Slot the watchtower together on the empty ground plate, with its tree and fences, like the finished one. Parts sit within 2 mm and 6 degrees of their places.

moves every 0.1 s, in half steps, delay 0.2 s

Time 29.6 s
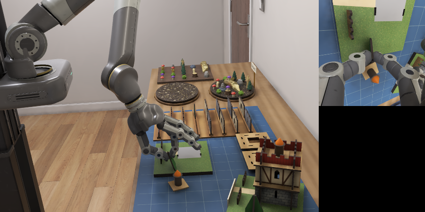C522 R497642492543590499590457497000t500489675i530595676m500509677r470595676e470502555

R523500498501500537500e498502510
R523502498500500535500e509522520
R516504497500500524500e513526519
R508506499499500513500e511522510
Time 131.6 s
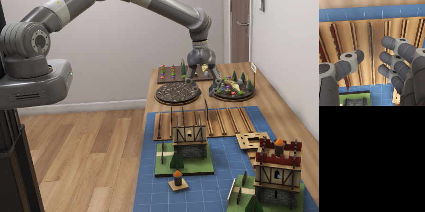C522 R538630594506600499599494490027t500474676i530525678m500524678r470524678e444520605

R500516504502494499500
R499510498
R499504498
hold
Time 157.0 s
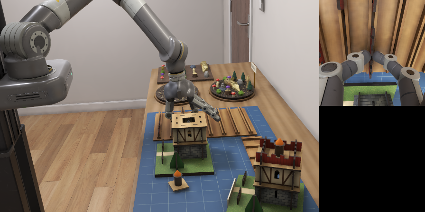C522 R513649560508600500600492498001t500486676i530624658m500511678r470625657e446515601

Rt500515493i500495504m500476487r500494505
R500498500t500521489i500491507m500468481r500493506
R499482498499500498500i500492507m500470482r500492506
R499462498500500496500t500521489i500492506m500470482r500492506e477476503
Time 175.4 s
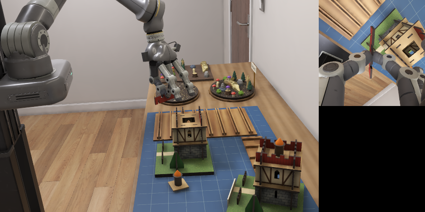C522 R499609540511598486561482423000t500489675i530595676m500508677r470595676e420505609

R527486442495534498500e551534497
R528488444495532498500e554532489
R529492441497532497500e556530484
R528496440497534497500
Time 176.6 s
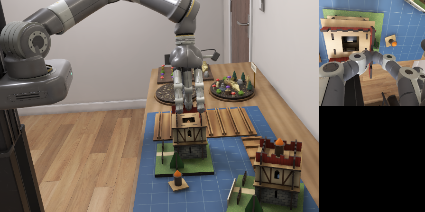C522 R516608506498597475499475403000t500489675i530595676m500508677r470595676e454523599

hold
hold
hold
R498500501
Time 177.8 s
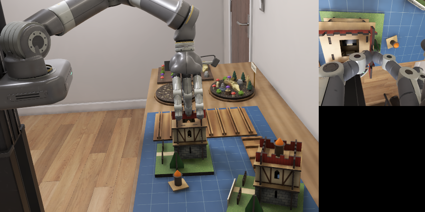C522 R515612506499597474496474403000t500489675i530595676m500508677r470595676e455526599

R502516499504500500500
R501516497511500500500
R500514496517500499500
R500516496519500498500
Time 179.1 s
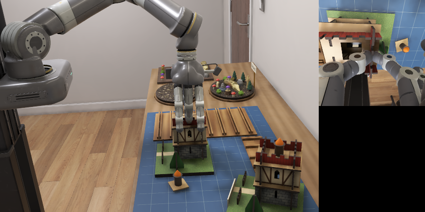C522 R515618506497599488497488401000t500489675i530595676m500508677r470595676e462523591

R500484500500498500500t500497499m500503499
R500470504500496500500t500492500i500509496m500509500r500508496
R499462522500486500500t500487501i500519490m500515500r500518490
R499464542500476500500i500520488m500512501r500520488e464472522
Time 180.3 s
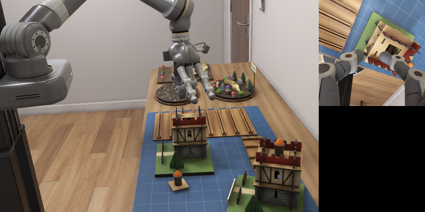C522 R515610534503599489542489410027t500473676i530622660m500524678r470622660e443511601

R500516574503466501500
R500518574503466501500
R500520574502468499500e470502517
R498522575502468499500
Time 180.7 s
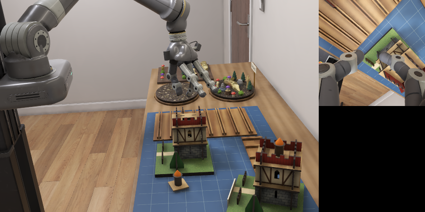C522 R515612548505599491562490422027t500473676i530622659m500524678r470624657e434509605

R499524572500466500500
R500526570500466500500
R500530570503466501500
R500534570503466501500e489510509
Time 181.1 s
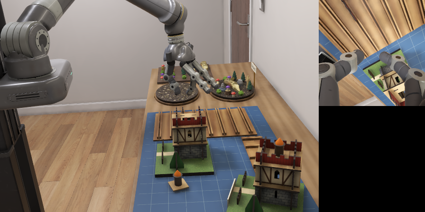C522 R515618567507599493582490444027t500473676i530622659m500524678r470624657e428509609

R500538565502466499500e490516513
R499542562502466499500
R498548555502468499500
R499554548503468501500
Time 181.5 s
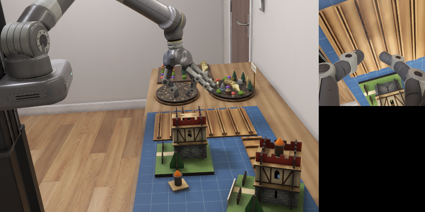C522 R514626582508600496594491467027t500473676i530622659m500524678r470624657e425512611

R499556533501470502500
R500552515500476500500
R500538504502484499500e512516501
R498526501502488499500
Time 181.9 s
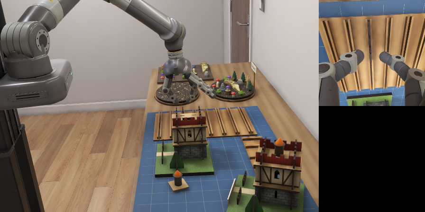C522 R514638592508600498599492490027t500473676i530622659m500524678r470624657e427516612

R500516500
R500508500
hold
hold
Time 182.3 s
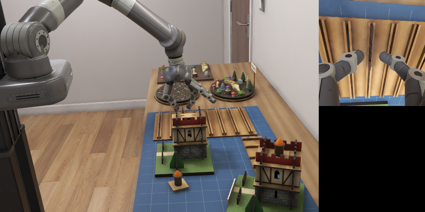C522 R514643592508600499600492498027t500473676i530622659m500524678r470624657e429519613

R500500500
hold
R500502500t500504500i500503497m500496500
R501510497t500505500m500495500
R501518497t500505500m500495500
R502522499t500505500i500503497m500495500
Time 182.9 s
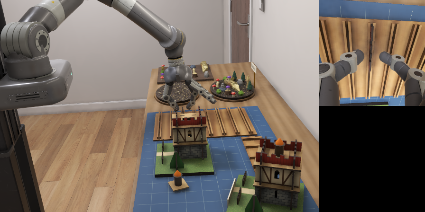C522 R514644592508600500600492498027t500474676i530622659m500524678r470624657e430519613

R500520500t500505500m500495500
R500516500t500505500m500495500
R500508500t500505500m500494500
R500502500t500505500m500495500
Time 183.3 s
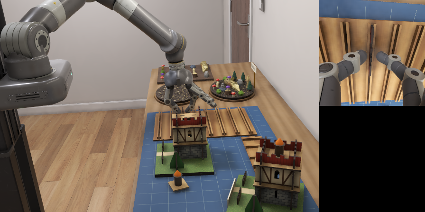C522 R514648592508600499600492497014t500480676i530621660m500518678r470624657e431521613

Rt500505500m500494500
Rt500505500m500494500
Rt500505500
R500500500t500501500m500498499
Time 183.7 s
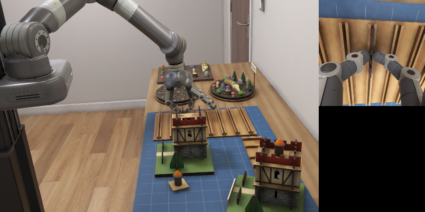C522 R514649592508600500600492498003t500485676i530621660m500512678r470624657e432522613

Rt500508496i500502498m500486493r500497503
Rt500515492i500498501m500475486r500493506
R500498500t500521489i500494504m500468481r500493506
R500484500500498500500i500493505r500492506
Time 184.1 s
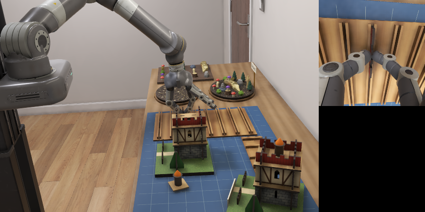C522 R514649592508600500600492497000t500487676i530621660m500510679r470624657e432522613

R499468498500494500500i500495504m500469482r500492506
R500458489501486497500i500498501r500492506e493464488
R499454478501476497500r500492505e495456483
R501454467501470497500r500492505
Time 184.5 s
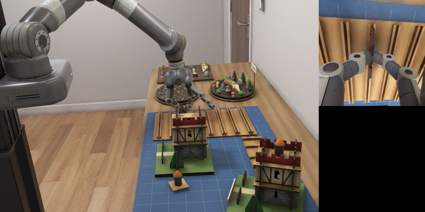C522 R515647592509600500600491499000t500489675i530609669m500508677r470616664e431519612

R501454458501468497500i500502498r500493504
R501456454501466497500r500492504
R501458452501466497500
R500460450501468497500r500494503
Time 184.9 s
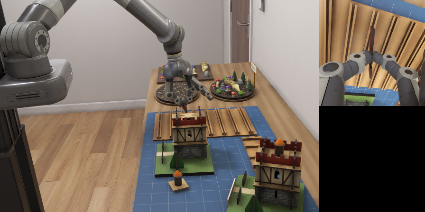C522 R515636585511599503597489521000t500489675i530603673m500508677r470606671e431508606

R501462447501468497500r500494503e510454454
R501464447501466497500
R501464447501466497500
R501466447501468497500
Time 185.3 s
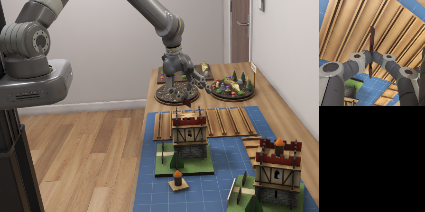C522 R515627574512599507588486545000t500489675i530602674m500508677r470598675e434496595

R502468445501468497500
R502468445504466498500
R502470445504466498500e515472445
R501470443502468499500
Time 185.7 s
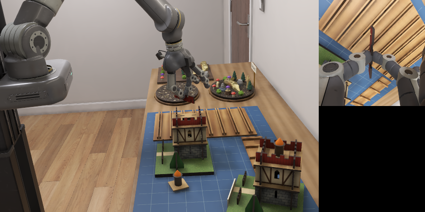C522 R515619562513599512573483566000t500489675i530602674m500508677r470595676e437486582

R501472443502468499500
R503474442504468498500
R502474440504466498500
R503476442504466498500
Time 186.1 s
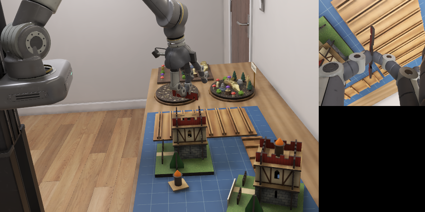C522 R515612550510598517553480582000t500489675i530602674m500508677r470595676e440480570

R503480442504468500500e518496457
R502484440503468501500e522502462
R502490440503468501500e524504461
R503500446504472500500e528508464
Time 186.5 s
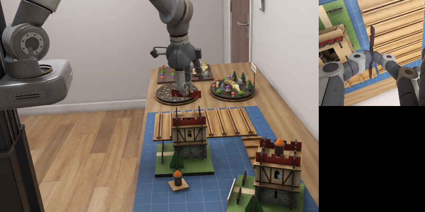C522 R516607537506597522530477593000t500489675i530602674m500508677r470595676e444477558

R501510458502476499500
R502516475502482499500
R500518489502490499500
R498514496500496500500
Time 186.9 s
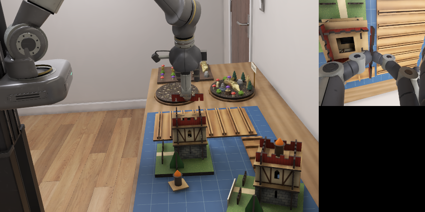C522 R516607525501597525509475596000t500489675i530602674m500508677r470595676e450479550

R500508500
R501504502
hold
hold
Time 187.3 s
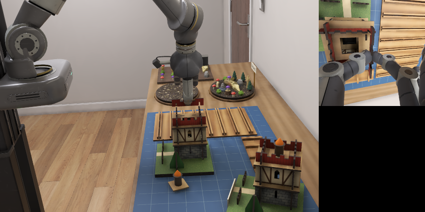C522 R516610524500597526504474597000t500489675i530602674m500508677r470595676e452481548

hold
R499504498499500498500
R499508498
R497510499501500497500
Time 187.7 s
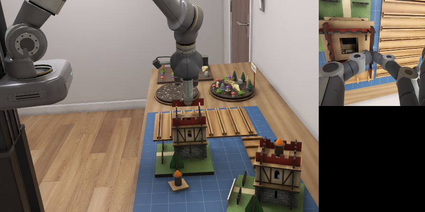C522 R516610524500597526504474597000t500489675i530602674m500508677r470595676e452481548

R497512499
R499512498499500498500
R500514500498500496500
R500514500498500496500
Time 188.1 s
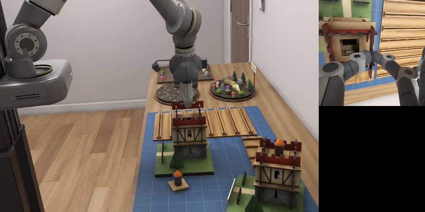C522 R516613524502597526503474597000t500489675i530602674m500508677r470595676e453481548

R498514501496500500500
R499516503489500500500
R502518504483500501500
R500520504481500502500
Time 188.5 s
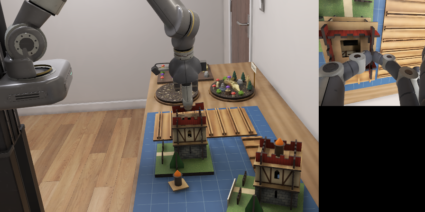C522 R516615523503597523503477597000t500489675i530602674m500508677r470595676e453482548

R499518503485500500500
R501520502492500501500
R500522500496500502500
Re506510513
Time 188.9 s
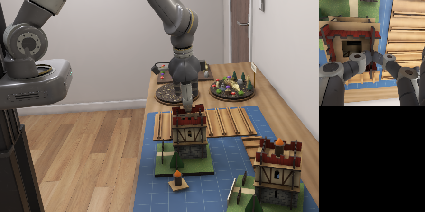C522 R516617524503599512503488599000t500490675i530602674m500508677r470595676e452482555

hold
hold
R501502497t500514493i500505497m500476487
R501500497t500505498i500502499m500491497
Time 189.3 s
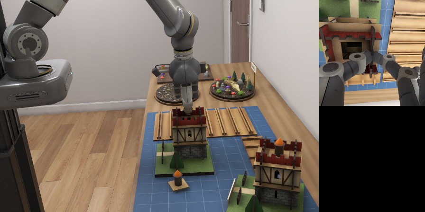C522 R516618524503599511503489599000t500490675i530602674m500508677r470595676e453484557

Rt500499500i500501500m500501500
R500498500t500498500m500502500
R500486500500502500500t500497500m500503500
R499472498500504500500t500496500i500499501m500503499
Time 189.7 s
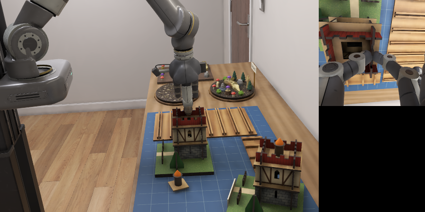C522 R516618524503599511503489599000t500488675i530603674m500510678r470595676e453484557

R499464494500514500500t500486500i500511493m500513499r500514492
R496466486500526500500t500479501i500512492m500521500r500519489
R494474476498532501500t500480501i500517488m500521501r500523485
R492478466498532501500r500517488
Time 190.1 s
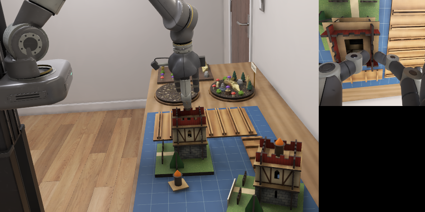C522 R516613523503599511509489599007t500484675i530604673m500514677r470597675e450481557

R491486460498534501500t500493500i500505496r500511491
R490492458498534501500i500505496m500502500r500507495e504504505
R489496459501534502500i500505496r500504497e507508506
R489498459501534502500t500499500e510508502
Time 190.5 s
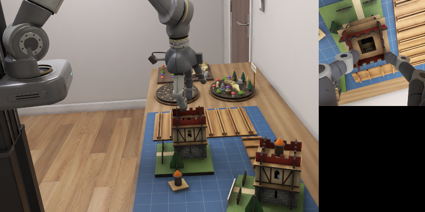C522 R514608515506599509537490593046t500465676i530618663m500534678r470621659e447479557

R490502457498534501500i500505496
R490504457498534501500
R489506459498534501500
R490508458498534501500
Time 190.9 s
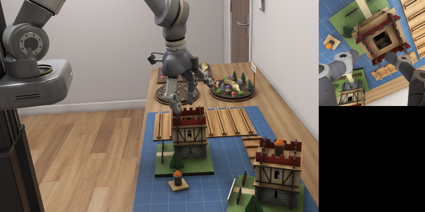C522 R512608506507599507560490580047t500464676i530624658m500534678r470625657e449481557

R491510460499534503500i500502498
R491512460499534503500
R491512460500534500500e522520501
R489514461500534500500
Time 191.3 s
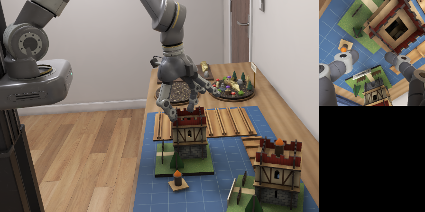C522 R510610497507600504579492561047t500464676i530623659m500534678r470625657e453484557

R489516461498534501500
R490518463498534501500i500503497
R490520463500534500500
R491522465501534502500e531530495
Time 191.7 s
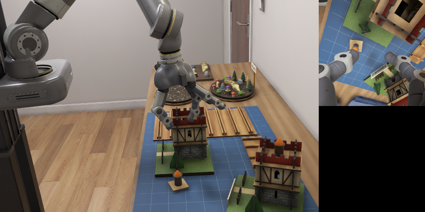C522 R508613488508600502592492538047t500464676i530623659m500534678r470625657e458489557

R491524465501534502500e531536497
R494526467500532500500
R493530470500532500500
R492532471500534500500
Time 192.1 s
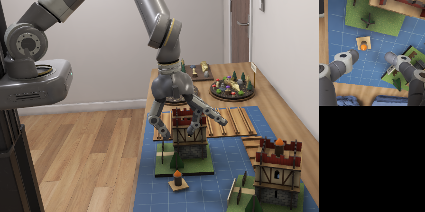C522 R506618480507600500599493512047t500464676i530622659m500534678r470625657e465495555

R493534475498534501500
R496536480499534503500
R495540485501534502500e529544501
R497540488500532500500e525544502
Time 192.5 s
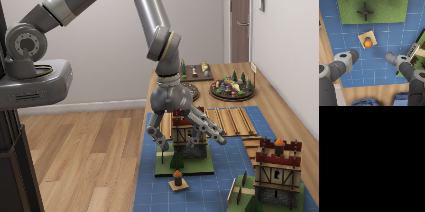C522 R504626474506600498599494486047t500464676i530622659m500534678r470625657e471503553

R499536494500530500500e519538505
R499530498500524500500e515532504
R500522500500518500500e511522504
R500516500499512498500e505514502
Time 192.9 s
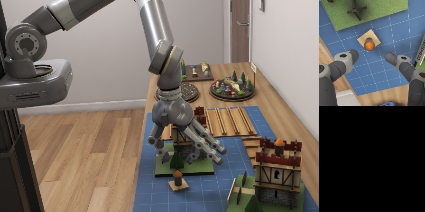C522 R504634472504600498592495462047t500464676i530622659m500534678r470625657e477512554

R500510500e503508501
R498508501e503506501
R498504501500500500500
hold
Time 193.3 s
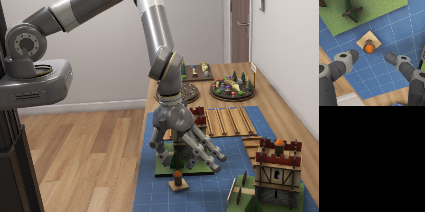C522 R504637471505600497589495455047t500464676i530622659m500534678r470625657e478516554

R500500500
hold
R500502500t500504500i500502498m500496500
R497514499t500505500m500495500
R497528497500502500500t500505500m500495500
R499536498t500505500m500495500
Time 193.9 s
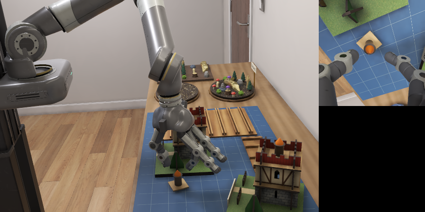C522 R504638472505600497589495455046t500464676i530622659m500534678r470625657e478517554

R500538500t500505500m500495500
R498532501t500505500m500495500
R500524500t500505500m500495500
R500516500t500505500m500495500
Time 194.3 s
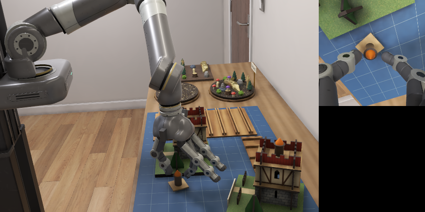C522 R503645471504600498589495454034t500470676i530621660m500528678r470625657e481521553

R500510500t500505500m500495500
Rt500505500m500495500
Rt500505500m500495500
Rt500505500m500495500
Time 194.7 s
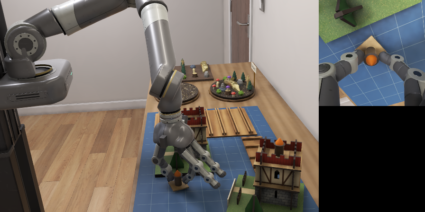C522 R503649471505600497589495454023t500475676i530621660m500522678r470625657e482523552

Rt500504498m500493497
Rt500511495i500499500m500481492r500496503
R500498500t500519491i500496503m500470485r500493506e500504504
R500482500t500521491i500493506m500469484r500493506e496496506
R501464502i500494504m500468484r500492506
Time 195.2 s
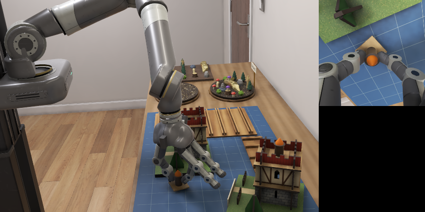C522 R503649471505600497589495454017t500478676i530621661m500519678r470624658e482523552

R502440505i500496503r500492506
R504422514500502500500i500496503r500492506
R506414528501508502500i500494504r500492505e467454539
R511412541501514502500i500497502r500492505e463460551
